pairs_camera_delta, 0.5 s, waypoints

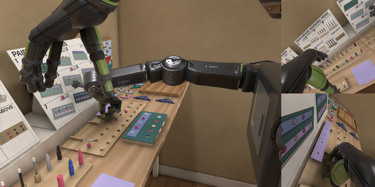R -137 108 945, 0 94 35, 45 -31 84, 3, tips 17 34 106, 18 59 108, 7 44 66, -10 41 60, -22 40 54. L -105 -13 351, 0 94 34, 94 11 -31, 96, tips 15 12 123, 21 -106 124, 4 -106 125, -13 -107 122, -28 -104 102. Base. Camera 435, 0 -94 -34

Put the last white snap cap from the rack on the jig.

R: position x=+19 y=-13 z=-26 rotation rx=-0.2 ry=-6.4 rz=-2.4 grip=-2 thumb thumb_x=+0 thumb_y=+2 thumb_z=-1 index index_x=+1 index_y=-3 index_z=-2 middle middle_x=+0 middle_y=+0 middle_z=+0 ring ring_x=+0 ring_y=-1 ring_z=+1 little little_x=+0 little_y=+0 little_z=+1 | L: position x=+0 y=+0 z=+0 | base forward=+0 left=+0 turn_left=+0.0
